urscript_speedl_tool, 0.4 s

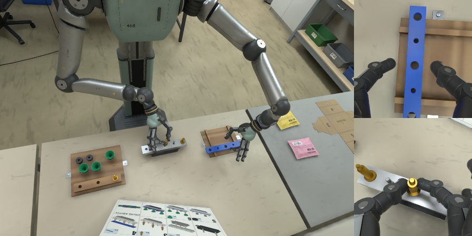R 76 865 411, 48 64 -61, -78 -1 -62, 8, tips 0 -14 144, 23 77 145, 0 12 145, -23 78 145. L 417 892 434, -50 85 -18, -27 5 96, 47, tips 0 33 145, 23 -102 130, 0 -32 147, -23 -102 129. Base. Camera 972, 13 84 53, 99 -15 0

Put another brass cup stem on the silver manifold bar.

speedl(in_tool([-0.003, -0.001, 0.005, 0.00, -0.01, 0.00]), a=5) # right
rq_move(255) # right
set_thumb([0.000, 0.000, 0.000]) # right
set_index([0.000, 0.000, 0.000]) # right
set_middle([0.000, 0.000, 0.000]) # right
set_ring([0.000, 0.000, 0.000]) # right
speedl(in_tool([0.001, 0.001, 0.000, 0.00, 0.00, 0.00]), a=5) # left
rq_move(160) # left
set_thumb([0.000, 0.000, 0.000]) # left
set_index([0.000, 0.000, 0.000]) # left
set_middle([0.000, 0.000, 0.000]) # left
set_ring([0.000, 0.000, 0.000]) # left
set_base([0.000, 0.000, 0.000])
